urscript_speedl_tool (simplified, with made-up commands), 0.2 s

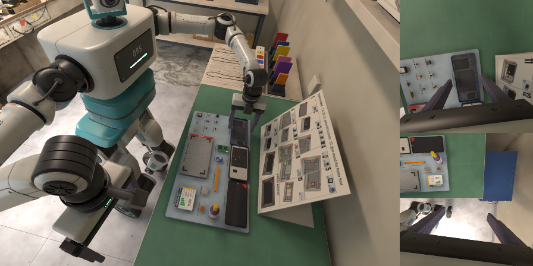R -154 491 134, 0 100 0, -35 0 -94, 128. L 226 660 599, 0 100 0, 99 0 -17, 87. Base. Camera 1505, 5 77 64, 100 -6 0

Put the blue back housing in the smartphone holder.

right: speedl(in_tool([0.000, 0.000, 0.000, 0.00, 0.00, 0.00]), a=5)
right: rq_move(0)
left: speedl(in_tool([0.001, 0.002, 0.005, 0.01, 0.01, -0.02]), a=5)
left: rq_move(80)
set_base([0.000, 0.000, 0.00])
